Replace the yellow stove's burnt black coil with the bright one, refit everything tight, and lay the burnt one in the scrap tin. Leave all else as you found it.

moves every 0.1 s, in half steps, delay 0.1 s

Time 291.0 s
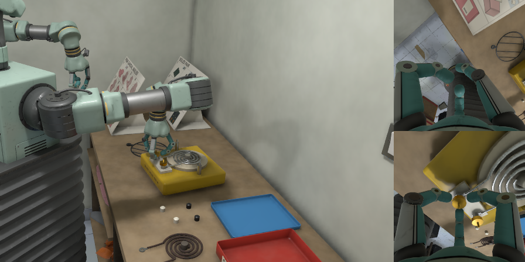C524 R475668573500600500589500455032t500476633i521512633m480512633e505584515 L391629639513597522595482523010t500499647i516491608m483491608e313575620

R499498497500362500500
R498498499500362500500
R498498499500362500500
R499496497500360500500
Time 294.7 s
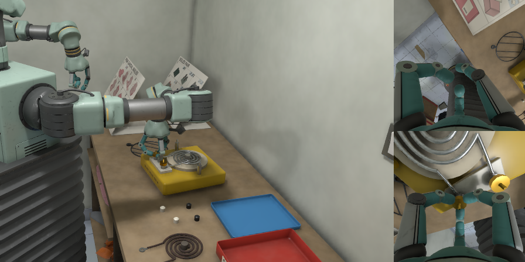C524 R475669573500600500426500433019t500483631i516507631m486510631e507596512 L391629639513597522595482523010t500499647i516491608m483491608e313575620

R500494500500636500500
R500494500500636500500
R498494499500638500500i475494482m519482481
R498494499500632500500
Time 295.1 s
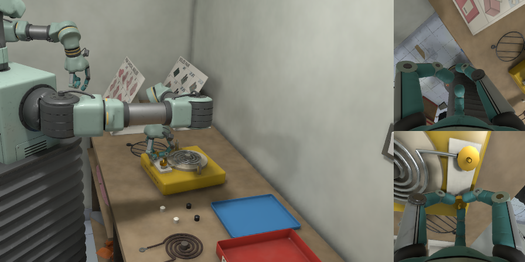C524 R475669573500600500401500511019t500483631i517504631m488512631e507600511 L391629639513597522595482523010t500499647i516491608m483491608e313575620

R498494499500606500500t500514491i474497482m516480481
R498498499500468500500
R498498499500430500500i473500482m515477481
hold
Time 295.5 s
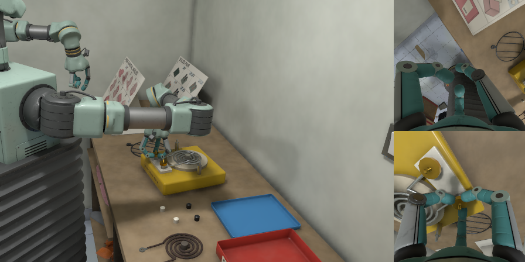C524 R475669573500600500410500543018t500483631i517503631m488513631e507601511 L391628639513597522595482523010t500499647i516491608m483491608e313575620

hold
hold
R502496501t500509495i486495491m513487490
Rt500501499i497499499m503497499
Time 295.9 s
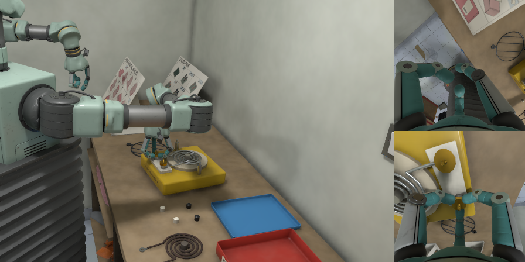C524 R475669573500600500404500528018t500483631i515506631m485510632e507601511 L391628639513597522595482523010t500499647i516491608m483491608e313575620

R500494500t500499500i501500500m500500501
R500494500t500498500i501501500m499501500
R500492500t500497499i502502499m497501499
R500486500t500495500i503504499m496501499
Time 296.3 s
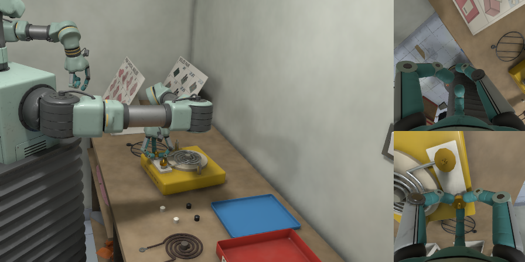C524 R475668573500600500404500529023t500480632i518506633m484512633e507600511 L391629639513597522595482523010t500499647i516491608m483491608e313575620

R498466499i503505499m495501499
R498448496i503506500m497501501
R502444485i501503501m498500501
R507454469
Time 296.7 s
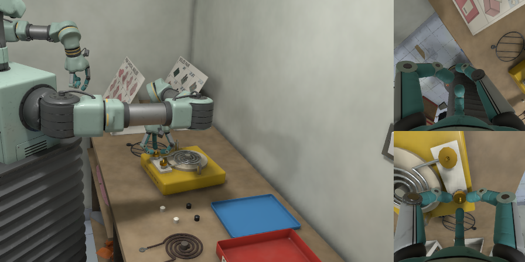C524 R475662573500600500404500529032t500476632i522512632m479513632e508596510 L391629639513597522595482523010t500499647i516491608m483491608e313575620

R517474440
R527494413
R534508394
R536512386
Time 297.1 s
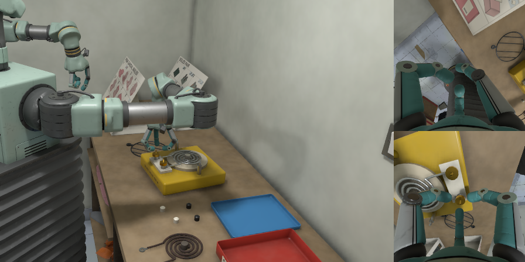C524 R479658562500600500404500529033t500476632i521512632m479512633e512595497 L391629639513597522595482523010t500499647i516491608m483491608e313575620

R537514385
R536514386
R536514386
R534512387
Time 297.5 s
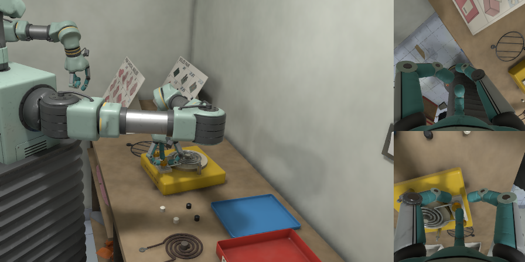C524 R486661541500600500404500529033t500476632i521512632m479512633e514596473 L391628639513597522595482523010t500499647i516491608m483491608e313575620

R534512387
R534514387
R535520388
R535530392
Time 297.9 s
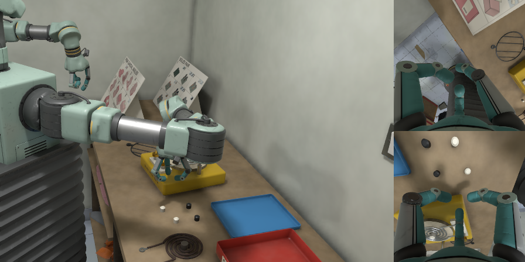C524 R492664520500600500404500529033t500476632i521512632m479512633e509596449 L391629639513597522595482523010t500499647i516491608m483491608e313575620

R530550404
R524568421
R514572450
R506562475
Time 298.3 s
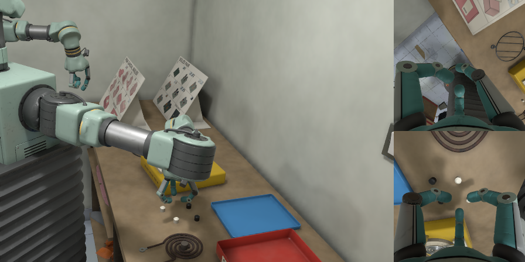C524 R498674503499600500404499528033t500476632i521512632m479512633e503597435 L391628639513597522595482523010t500499647i516491608m483491608e313575620

R500536493
hold
R496500500
hold
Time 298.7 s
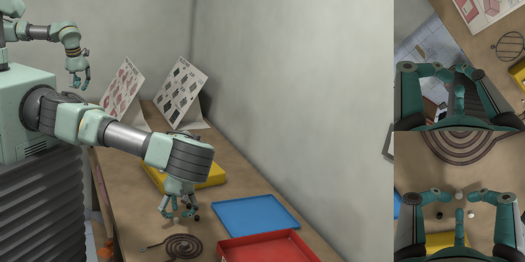C524 R499681502500600500404500528033t500476632i521512632m479512633e504597436 L391629639513597522595482523010t500499647i516491608m483491608e313575620

hold
hold
hold
R499496502
hold
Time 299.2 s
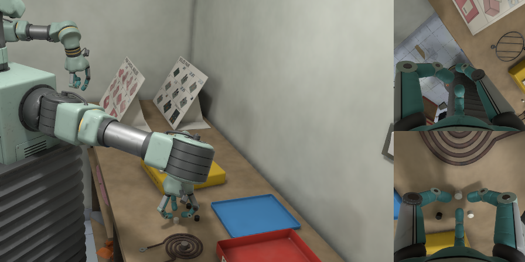C524 R498681502500600500404500529033t500476632i521512632m479512633e504597436 L391629639513597522595482523010t500499647i516491608m483491608e313575620

hold
hold
R497514501t500503500i497498500m503498500
R499530502t500505498i494497497m506496497
R498538499t500503500i497499500m503498500
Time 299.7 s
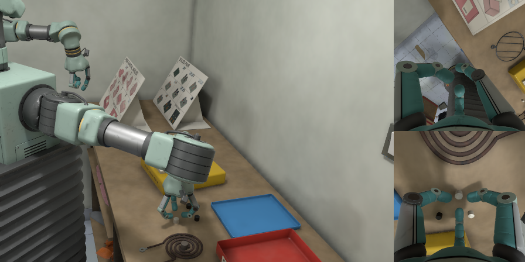C524 R498683502500600500404500528028t500478632i519511632m481511632e504598437 L391628639513597522595482523010t500499647i516491608m483491608e313575620

R498530499t500505498i494496496m507496496
R497518498t500509495i488493492m512493492
Rt500500501i498499499m502499499
R498498499t500496503i504503504m495503504
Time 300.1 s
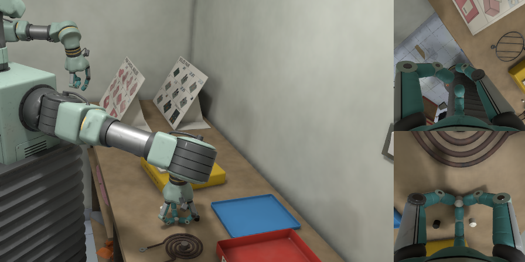C524 R498688502500600500404500529013t500484629i512507628m488507628e505599439 L391629639513597522595482523010t500499647i516491608m483491608e313575620

Rt500494504i507504505m492505505
Rt500497502i506503504
Rt500505500i498498501m503498501
Rt500507500m504497500
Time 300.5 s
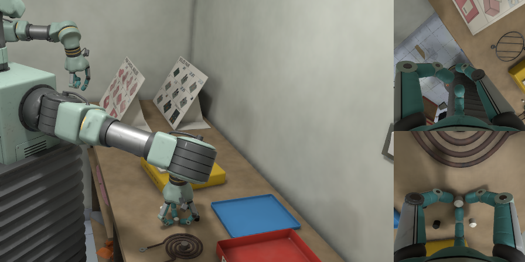C524 R498688502500600500404500529026t500479633i518510633m481511633e505599439 L391629639513597522595482523010t500499647i516491608m483491608e313575620

Ri495497500m505497500
Rt500505500i495498500m505497500
Rt500504500i495498500m505498500
Rt500499499i499500499m501500499
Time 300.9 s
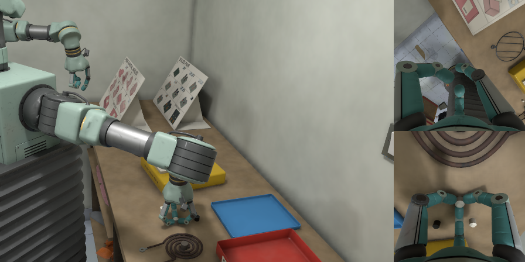C524 R498688502500600500404500529014t500486633i513508634m487507634e505599439 L391629639513597522595482523010t500499647i516491608m483491608e313575620

Rt500506495i490494492m510495492
Rt500513489i481489483m518489483
R497496501t500518486i476486477m524486477
R496478507m523487479
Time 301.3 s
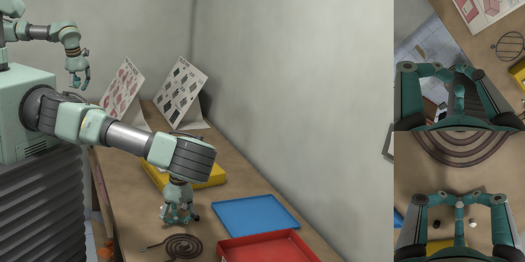C524 R498688502500600500404500529011t500487631i512507632m488507632e505599439 L391629639513597522595482523010t500499647i516491608m483491608e313575620

R493458519i477487479
R485444545
R478442571
R473442591500498500500e534500591
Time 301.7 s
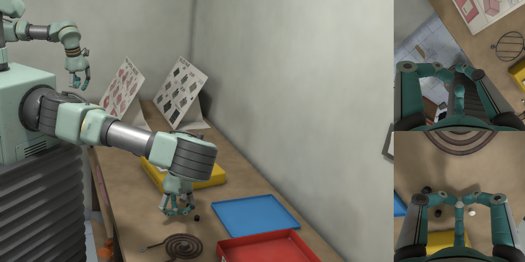C524 R497680509500600500404500529011t500487631i512507632m488507632e507599443 L391628639513597522595482523010t500499647i516491608m483491608e313575620

R471444597e533492604
R470446599
R470448596
R470448596500498500500
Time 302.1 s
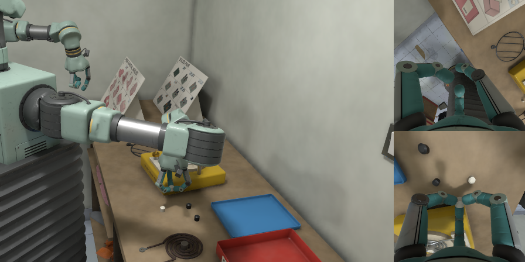C524 R492670528500600500404500528011t500487631i512507632m488507632e512597462 L391629639513597522595482523010t500499647i516491608m483491608e313575620

R470446596
R470446599
R471448597
R473458591
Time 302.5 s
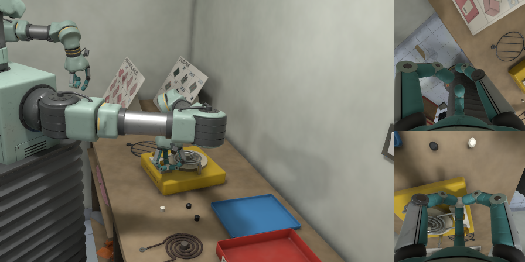C524 R487661546500600500404500527011t500487631i512507632m488507632e514594481 L391629639513597522595482523010t500499647i516491608m483491608e313575620

R476472579
R482498552
R491518527
R496520507
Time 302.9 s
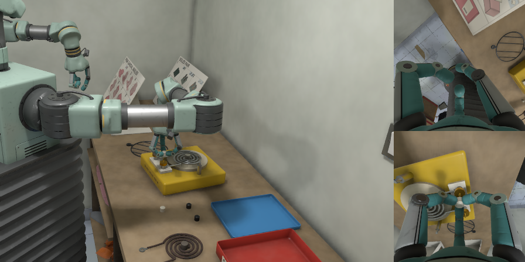C524 R483659557500600500404500527011t500487631i512507632m488507632e512593493 L391629639513597522595482523010t500499647i516491608m483491608e313575620

R499510497
R499500497
hold
hold
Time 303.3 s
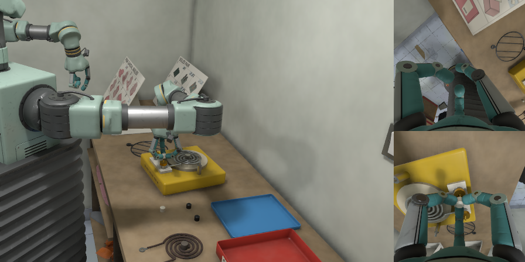C524 R483661557500600500404500527011t500487631i512507632m488507632e512594493 L391628639513597522595482523010t500499647i516491608m483491608e313575620

R497502498
R497506498
R497508498
R498508499
R498508499
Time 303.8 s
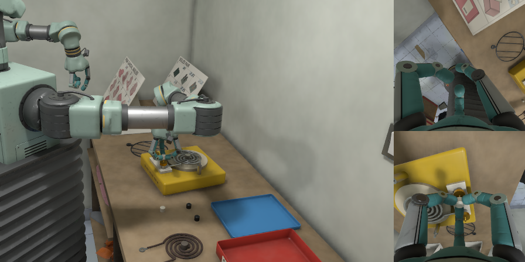C524 R483663557500600500404500527011t500487631i512507632m488507632e512595494 L391629639513597522595482523010t500499647i516491608m483491608e313575620

R498506499
hold
R499500497
hold
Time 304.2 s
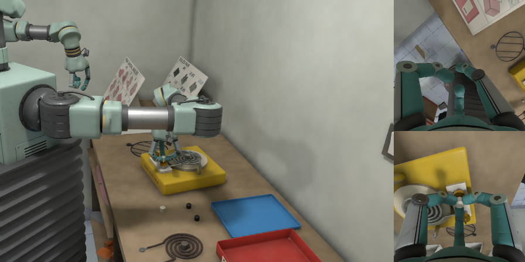C524 R483664557500600500404500527011t500487631i512507632m488507632e512596494 L391629639513597522595482523010t500499647i516491608m483491608e313575620

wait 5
R498496496
Rt500516488i477487478m522486479
hold
hold
R498506499
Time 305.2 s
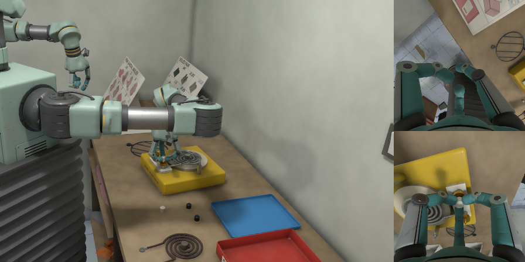C524 R483664557500600500404500527011t500487631i512507632m488506632e512596493 L391629639513597522595482523010t500499647i516491608m483491608e313575620

R499514497
R499522497
R499524497
R498530496
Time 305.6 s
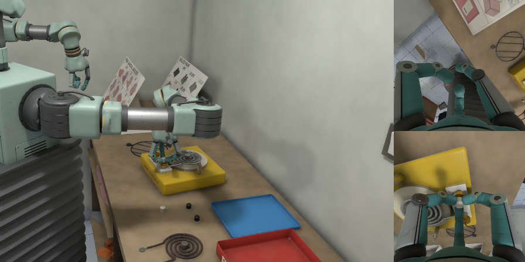C524 R483665557500600501404500527011t500487631i512507631m488506631e512597493 L391628639513597522595481523010t500499647i516491608m483491608e313575620

R499536497
R499538497497498501500
R500534496t500518488i477488481m523488481
R500522496
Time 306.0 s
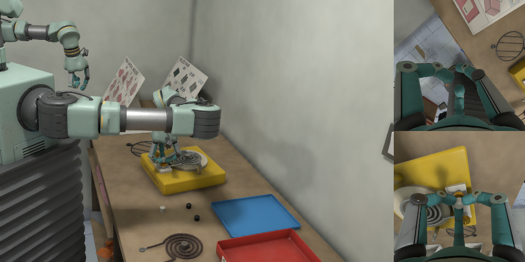C524 R483666558500600501404500527012t500485630i513506629m488506630e512598494 L390628639513597522595481523010t500499647i516491608m483491608e313575620

R500510496
R500498496
R500490496
R499490495
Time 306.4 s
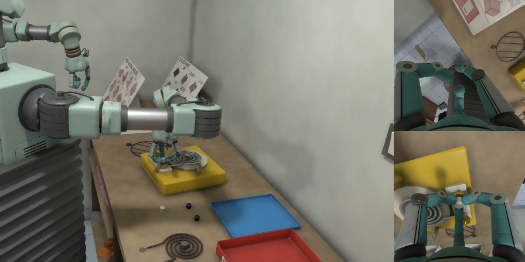C524 R483665557500600500404500526011t500487631i513507631m488506631e512597494 L391629639513597522595482523010t500499647i516491608m483491608e313575620

R498490496i477487479m523487479
R498492496
Ri477487477m523487477
hold
Rt500513491i481489484m518489484
Rt500505497i493496495m507496495
R498490496t500499500i501500500m499500500
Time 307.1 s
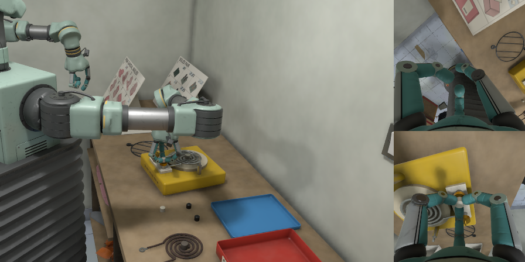C524 R483665557500600500403500526011t500487632i512507632m488507632e512597493 L391629639513597522595482523010t500499647i516491608m483491608e313575620

Rt500498500i502501500m498501500
R498490499t500497500i503502500m498502500
R498488499t500496499i504502499m498502499
R498484499t500494499i504503500m496503499
